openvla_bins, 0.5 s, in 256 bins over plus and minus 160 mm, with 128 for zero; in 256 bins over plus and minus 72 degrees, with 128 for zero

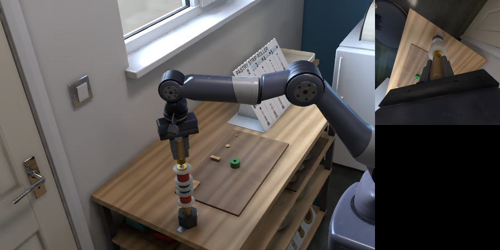R -20 84 1198, 9 84 53, -97 19 -15, 24. Base. Camera 984, -9 -85 -53

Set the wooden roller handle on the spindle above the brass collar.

129 136 132 128 128 128 0 128 128 128
